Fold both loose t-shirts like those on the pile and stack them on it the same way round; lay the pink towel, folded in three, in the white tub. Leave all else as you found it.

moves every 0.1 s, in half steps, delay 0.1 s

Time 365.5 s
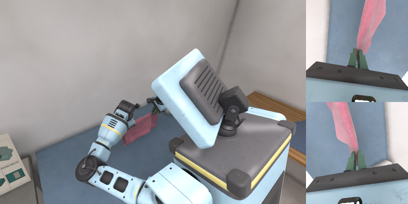C535 R501665457467592522448463577007e592640453 L460665425488592538561537430006e443640336

L500500500
hold
hold
hold
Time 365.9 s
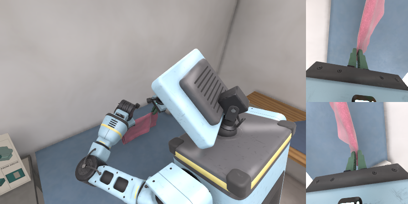C535 R501665457467592522448463577007e592640453 L460665425487592538560538430006e443640336

R500498500 L500498500
hold
R500496500e498498505 L500498500e495498503
Re496504509 L500498500e492504506
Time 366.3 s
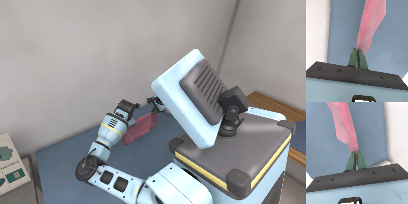C535 R501665457467592522448463577007e592640453 L460665425487592538560538430006e443640336

Re494512510 Le493512508
Re491514509 Le492514511
Re489516510 Le492516511
R500496500e488520511 Le491520514
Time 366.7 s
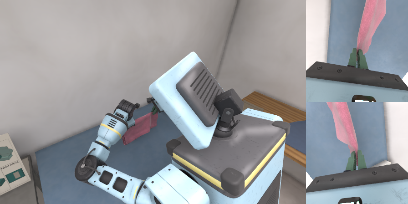C535 R501665457467592522448463577007e591642455 L460665425487592538560537430006e441642337

Re488520511 Le492522515
Re486522512 Le493524517
Re485522510 Le493524517
R500498500e485524510 Le494524519
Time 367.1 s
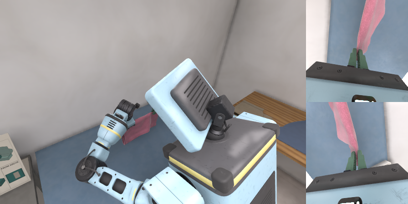C535 R501664457467592522448463577007e588646458 L460665425487592538560537430006e439647340

Re484522508 Le494522519
Re484522508 Le496522518
R500500500e485522506 L498498501e498522517
Re487520505 Le499520516
